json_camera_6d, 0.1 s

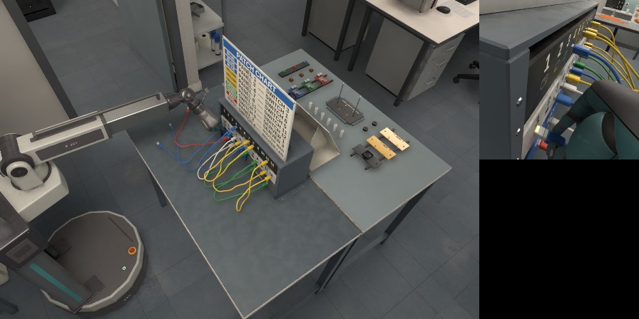R -95 -161 1699, 37 36 86, 57 64 -51, 0, tips 13 38 121, 16 62 122, 7 33 70, -8 28 64, -17 31 56. Base. Camera 1400, 0 -59 -80
{"arm": {"position": [-0.095, -0.161, 1.699], "rotation": [0.733, -0.679, -0.039, 0.568, 0.642, -0.514], "gripper": 0.000, "thumb": [0.013, 0.038, 0.121], "index": [0.016, 0.062, 0.122], "middle": [0.007, 0.033, 0.070], "ring": [-0.008, 0.028, 0.064], "little": [-0.017, 0.031, 0.056]}, "base": [0.000, 0.000, 0.000]}

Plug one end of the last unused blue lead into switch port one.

{"arm": {"position": [-0.095, -0.162, 1.699], "rotation": [0.732, -0.680, -0.038, 0.569, 0.642, -0.514], "gripper": 0.000, "thumb": [0.015, 0.046, 0.118], "index": [0.017, 0.055, 0.121], "middle": [0.007, 0.033, 0.070], "ring": [-0.008, 0.029, 0.062], "little": [-0.017, 0.031, 0.056]}, "base": [0.000, 0.000, 0.000]}
